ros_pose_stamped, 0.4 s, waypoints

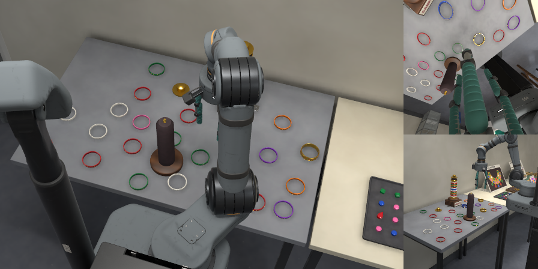R 463 35 234, -1 0 -100, 0 -100 0, 76. Base. Camera -396 -156 1388, 57 15 -81, 29 -96 3
pose: {position: {x: 0.4630, y: 0.0353, z: 0.2336}, orientation: {x: -1.000, y: -0.002, z: 0.004, w: 0.002}}
gripper: {position: 0.0763}
base: {forward: 0.0000, left: 0.0000, turn_left: 0.000}

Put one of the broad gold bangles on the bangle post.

pose: {position: {x: 0.5300, y: -0.0849, z: 0.1670}, orientation: {x: -1.000, y: -0.001, z: -0.001, w: 0.000}}
